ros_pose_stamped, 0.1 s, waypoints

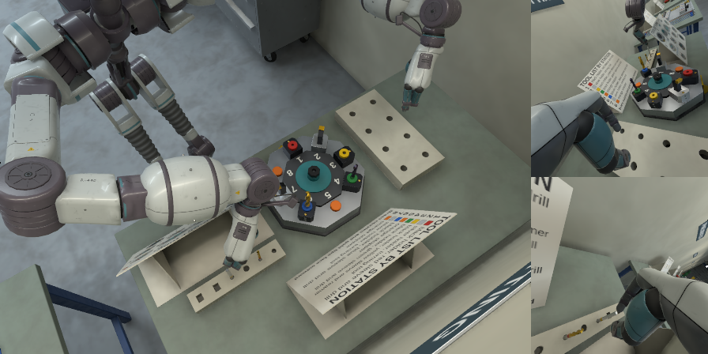R 733 -174 184, -19 -14 -97, 44 -90 4, 9, tips 22 37 153, 24 79 155, 9 54 93. L 773 507 233, 1 -1 -100, -50 86 -1, 24, tips 22 -27 153, 22 -89 155, 8 -54 92. Base. Camera 1031 -276 1164, -37 28 -89, 71 70 -7
right_pose: {position: {x: 0.7332, y: -0.1744, z: 0.1838}, orientation: {x: 0.968, y: 0.222, z: -0.109, w: 0.048}}
right_gripper: {position: 0.0092}
right_thumb: {thumb_x: 0.0216, thumb_y: 0.0371, thumb_z: 0.1528}
right_index: {index_x: 0.0236, index_y: 0.0793, index_z: 0.1546}
right_middle: {middle_x: 0.0086, middle_y: 0.0541, middle_z: 0.0928}
left_pose: {position: {x: 0.7729, y: 0.5066, z: 0.2326}, orientation: {x: -0.261, y: 0.965, z: -0.004, w: 0.002}}
left_gripper: {position: 0.0238}
left_thumb: {thumb_x: 0.0219, thumb_y: -0.0271, thumb_z: 0.1530}
left_index: {index_x: 0.0224, index_y: -0.0887, index_z: 0.1548}
left_middle: {middle_x: 0.0081, middle_y: -0.0539, middle_z: 0.0924}
base: {forward: 0.0000, left: 0.0000, turn_left: 0.000}

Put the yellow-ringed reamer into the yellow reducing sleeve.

right_pose: {position: {x: 0.7299, y: -0.2094, z: 0.1739}, orientation: {x: 0.978, y: 0.162, z: -0.121, w: 0.049}}
right_gripper: {position: 0.0095}
right_thumb: {thumb_x: 0.0216, thumb_y: 0.0368, thumb_z: 0.1528}
right_index: {index_x: 0.0235, index_y: 0.0795, index_z: 0.1546}
right_middle: {middle_x: 0.0086, middle_y: 0.0541, middle_z: 0.0929}
left_pose: {position: {x: 0.7730, y: 0.5066, z: 0.2324}, orientation: {x: -0.261, y: 0.965, z: -0.004, w: 0.002}}
left_gripper: {position: 0.0245}
left_thumb: {thumb_x: 0.0217, thumb_y: -0.0272, thumb_z: 0.1530}
left_index: {index_x: 0.0225, index_y: -0.0886, index_z: 0.1547}
left_middle: {middle_x: 0.0090, middle_y: -0.0547, middle_z: 0.0916}
base: {forward: 0.0002, left: 0.0001, turn_left: 0.000}
